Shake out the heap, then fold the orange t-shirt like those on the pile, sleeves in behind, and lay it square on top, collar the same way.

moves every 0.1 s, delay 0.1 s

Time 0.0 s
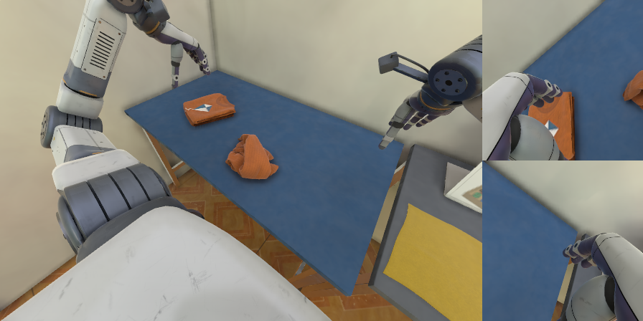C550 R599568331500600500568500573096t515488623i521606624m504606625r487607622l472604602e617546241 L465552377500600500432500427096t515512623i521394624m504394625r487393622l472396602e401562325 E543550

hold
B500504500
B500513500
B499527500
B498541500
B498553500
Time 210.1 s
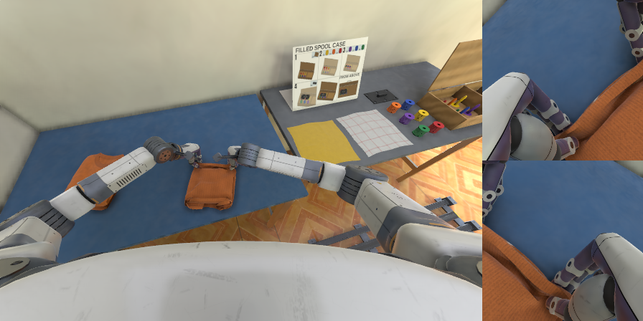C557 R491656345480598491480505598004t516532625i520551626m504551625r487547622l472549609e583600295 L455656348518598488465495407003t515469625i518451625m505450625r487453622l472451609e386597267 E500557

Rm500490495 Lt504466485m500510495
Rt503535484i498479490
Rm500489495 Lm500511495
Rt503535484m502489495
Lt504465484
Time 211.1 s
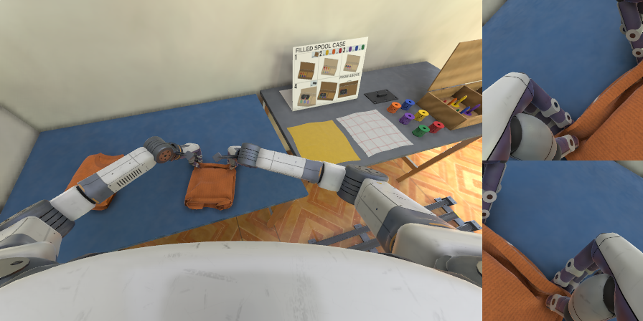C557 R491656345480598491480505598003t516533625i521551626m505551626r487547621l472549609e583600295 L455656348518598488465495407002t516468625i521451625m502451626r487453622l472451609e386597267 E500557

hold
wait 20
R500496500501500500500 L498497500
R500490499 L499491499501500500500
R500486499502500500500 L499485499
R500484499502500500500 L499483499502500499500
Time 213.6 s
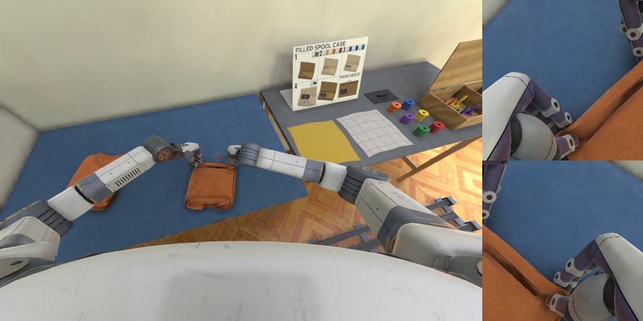C557 R491654345480598492480504598003t517533625i521551626m507551626r487547621l472549609e583600295 L455654348518598489465496407002t516467624i521450625m502451626r487453622l472451609e386596267 E500557

R500482498502500500500 L499482499502499499500
R500481498502500500500 L500482498502500499500i497520490
R500480498502500501500 L500481498502500499500
R500479498503500501500 L500479498502500499500
R500478496503500501500e505493505 L500477496503500499500
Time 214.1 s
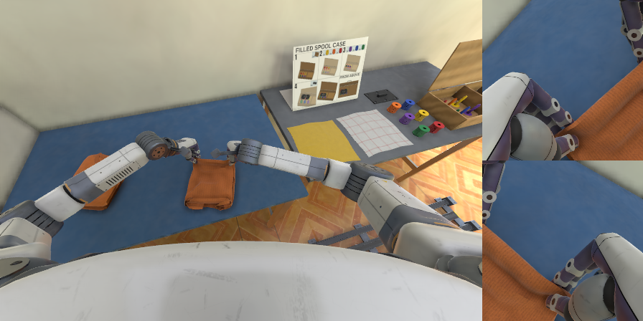C557 R491645344480598496481500598003t517533625i521551626m507551626r487547621l472549609e585598296 L455645347519598492465499406002t516467624i522450626m502451626r487453622l472451609e383593266 E500557

R500477495503500500500 L500476495503500499500
R500475494504500500500 L499475494504500498500
R499474493504500501500 L500474494504500498500
R499473492504500501500 L499473492504500498500
R500472491504500501500 L499472491504500499500
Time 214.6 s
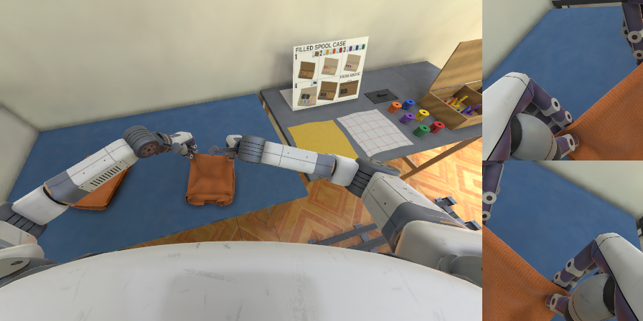C557 R490633342478598502481494598003t517533625i521551626m507551627r487547621l472549609e587595297 L455632345522598498465506406002t516467624i522450626m502451626r487453622l472451609e378589263 E500557

R500471491505500501500 L499472491504500499500
R500471490505499501500e502491505 L499471491504500498500
R499471490505499501500 L499470491504500498500
R499471490504500501500 L498471490505500498500
R499471489504500501500 L498471489505500498500
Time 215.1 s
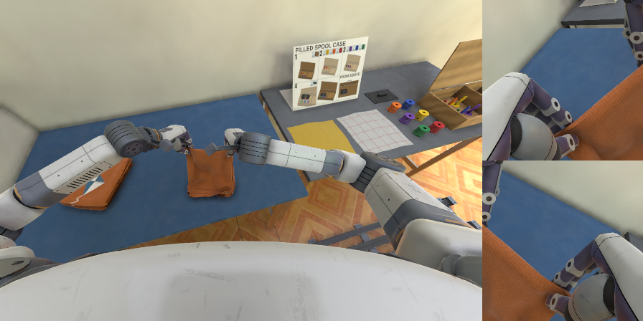C557 R490619337477597510480485597003t517533625i521551626m507551627r487547621l472549609e588592299 L454618340524597505466514407002t516467624i522450626m502451626r487453622l472451609e373583259 E500557

R499471489504500501500 L499472489504500498500
R499472489505500501500 L499473489504500498500
R499474490504500500500e497491508 L499473490504500499500
R500475491504500500500 L499475492504500499500
R500476493504500500500 L499476494503500498500
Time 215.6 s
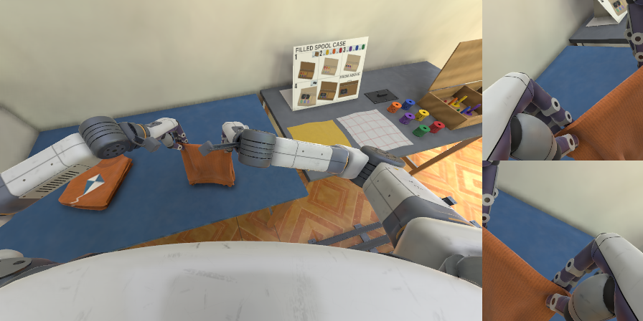C557 R490605332476595517481478596003t517533625i521551626m507551627r487547621l472549609e587589302 L454604335526596513466522408002t516467624i522450626m502451626r487453622l472451609e369575255 E500557

R500478495504500501500 L499478496503500498500
R500479498504500501500 L500479498504501498500
R500480499504500501500 L500480499504501499500
R500481500504500501500 L500481500504500499500
R500482501504500501500 L499482501504500499500
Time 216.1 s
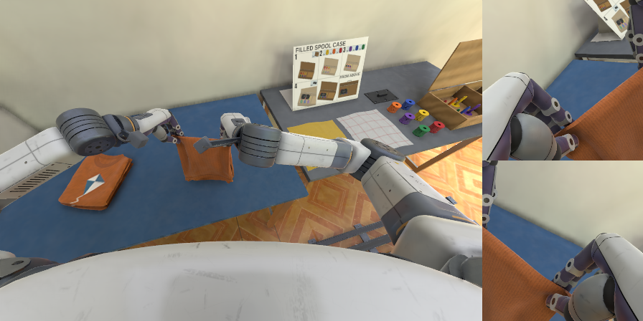C557 R490594331474594524481471594003t517534625i521551626m507551627r487547621l472549609e585586305 L454594334529594518466528410002t516467624i522450626m502451626r487453622l472451609e366570253 E500557

R500483502504500501500e500490506 L500483502503500498500
R500484502 L500484502503500498500
R501486502503500500500 L500486502503500499500
R501491501 L500491502
L500496501
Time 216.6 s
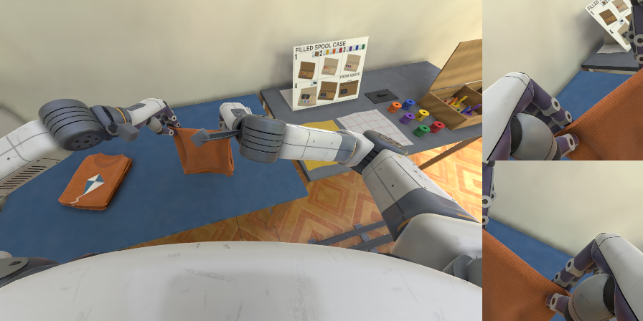C557 R490586332473592529482466592003t517534625i521551626m507551627r487547621l472549609e584582307 L454586335531592524467534412002t516467624i522450626m502451626r487453622l472451609e365567253 E500557

hold
hold
hold
hold
R500500500
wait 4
R501500505501501500500 L501500507501501499500
R502500511502501500500 L502500514502502498500
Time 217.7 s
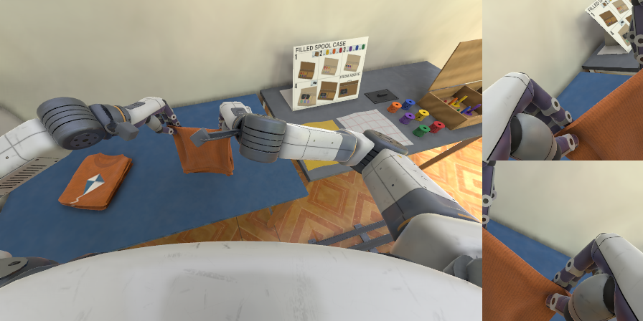C557 R490586332473592529482465592003t517534625i521551626m507551627r487547621l472549609e584581307 L454586335531592524467534412002t516467624i522450626m502451626r487453622l472451609e366567253 E500557

R502500516503502500500 L503501519502502498500
R502500518503503501500 L503501520503502498500
R502500518504503501500 L503500521503503499500
R503501518504503500500 L503500522503503498500
R503501519504503500500 L503500524503503498500
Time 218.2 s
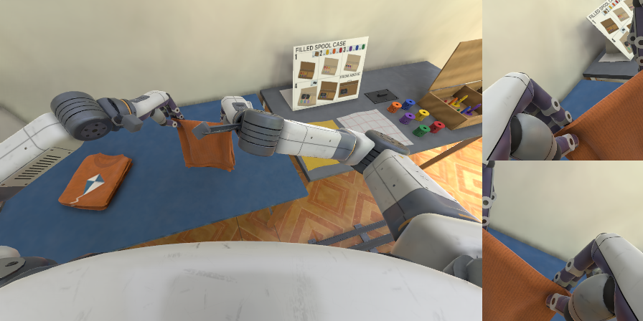C557 R491586339474590534485461591003t517534625i521551626m507551627r487547621l472549609e585581307 L455586344534590526465538415002t516467624i522450626m502451626r487453622l472451609e368572258 E500557

R503501521504504500500e502496501 L504501526504503498500
R504500524504504500500 L504501529504504498500
R504500525505504500500 L504501531504504498500
R504500526505504500500 L504501532504504497500
R504501527505504500500 L504500534505504497500t503466485
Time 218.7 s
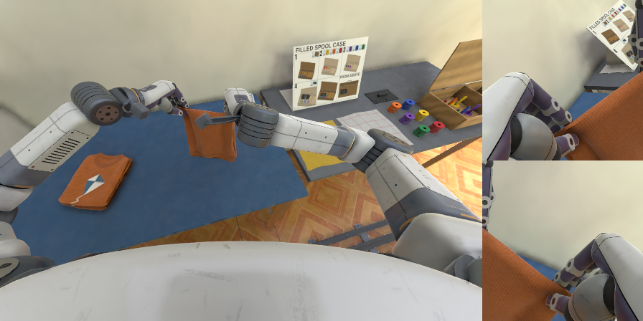C557 R492586350477588542491455589003t517534625i521551626m507551627r487547621l472549609e586580307 L457586357539588529461544419002t516466624i522449626m502451626r487453622l472451609e374578266 E500557

R504501529505505501500 L505500535505505497500
R504501530506505501500e498499501 L505501536505505497500
R504501530506505500500e497498502 L505501536505505497500
R504500529506505500500e495497503 L505501536505504497500
R504501528505505500500 L505501536505504498500
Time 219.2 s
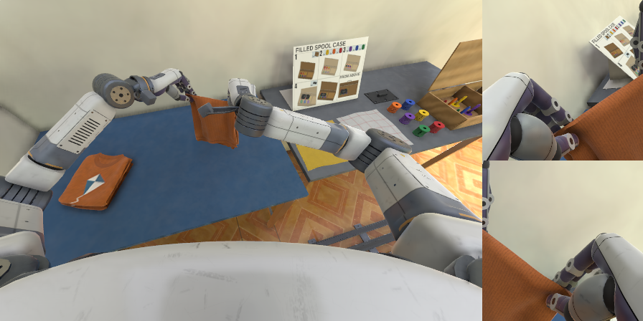C557 R494586365480584551498447585003t517534625i521551626m507552627r487547621l472549609e585580308 L460586374546583532457552426001t516466624i522449626m502450626r487453622l472451609e382582277 E500557

R504500528506505501500 L504501535505504498500
R504500528505504500500 L504501534505504497500
R504501526505504500500 L504501531505504497500
R503501524505504500500 L504500529504504498500
R503501522505504501500e494498503 L504501527504504498500
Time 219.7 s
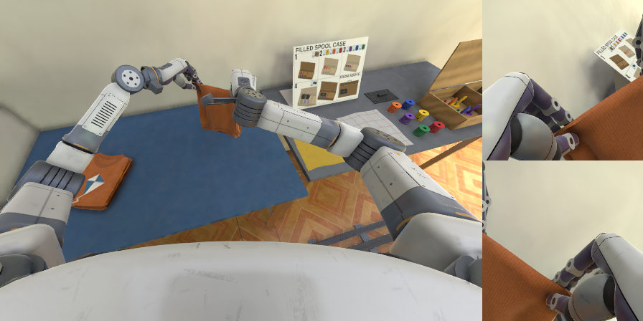C557 R496586379484579559504441580003t517534625i521551626m507552627r487547621l472549609e582580308 L463587391552578534454559434001t516466624i522449626m502450626r487453622l472451609e393586288 E500557

R503500520504503500500 L503500526504503498500
R503500519504503500500 L503501524504503498500
R502500518503503500500 L503500522503502499500
R502500517503503501500 L503501520503502499500
R502500516503503500500 L502500519503502499500
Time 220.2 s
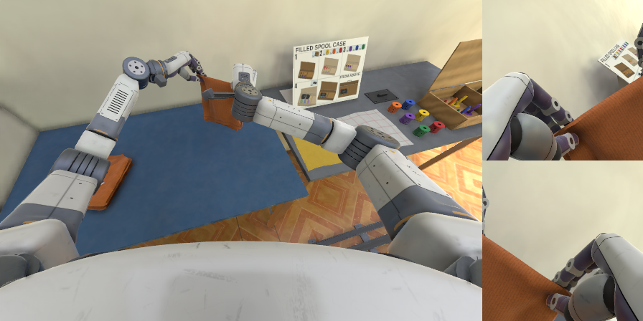C557 R498587390488575565509435576003t516534625i521551626m507552627r487547621l472549609e579580310 L464587404556575535452564440001t517466624i522449626m502450626r487453622l472451609e405586298 E500557

R502500513503502500500 L502500517502502499500
R502500508 L502499511501501499500
R501499503501501500500 L501500504
hold
L499499500
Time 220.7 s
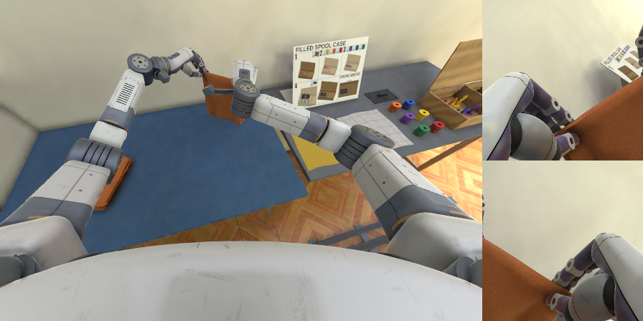C557 R499587395490573568511433573003t516534625i522551626m507552627r487547621l472549609e577580310 L466587411558573536451567443001t517466624i522449626m502450626r487453622l472451609e412584303 E500557

R500500500
hold
hold
B498506506
B495517516
